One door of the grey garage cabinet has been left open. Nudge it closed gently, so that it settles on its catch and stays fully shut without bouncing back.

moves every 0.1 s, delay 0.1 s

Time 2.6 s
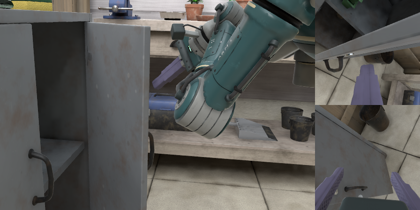C516 R534534463437571532578558524080e618495475 L499539439436564543468427560000e521536373

L482496494505495503500
L483499490
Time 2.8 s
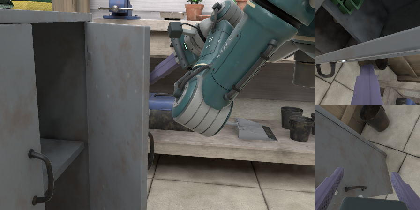C516 R534534463437571532578558524080e618495475 L495538438433561542467424556000e519536371

L483500489
L480500488499499500500
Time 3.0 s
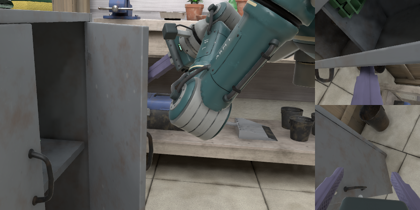C516 R534534463437571532578558524080e618495475 L492538436432560543467424555000e518536368

L475501486
L470500484500498501500
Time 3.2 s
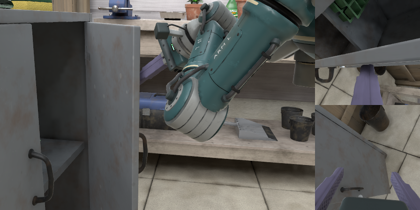C516 R534534463437571532578558524080e618495475 L487538433432561541466424556000e515535365

L465500483
L462500484499498501500
